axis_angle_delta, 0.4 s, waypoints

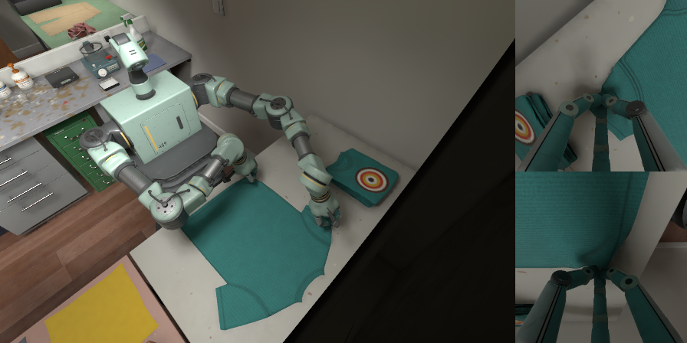R 361 170 35, 0 32 -95, -87 47 16, 0, tips 0 -12 146, 3 3 148, -6 1 149. L 715 208 59, 26 17 -95, 7 -99 -15, 0, tips 0 8 147, 6 -3 148, -6 -3 148. Base. Camera 896 -237 901, -48 39 -78, 69 72 -6

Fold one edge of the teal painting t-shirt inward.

right position: 0.0 0.0 0.0; gripper: 5.1; thumb: 0.0 3.0 -2.2; index: -3.9 -2.4 -4.2; middle: 4.1 -2.1 -4.3
left position: -0.8 0.6 -0.1; rotation: -0.01 0.01 1.00 10.2; gripper: 6.0; thumb: 0.0 3.0 -0.1; index: 2.7 -1.5 -0.1; middle: -2.8 -1.6 -0.1
base: 0.0 0.0 0.0
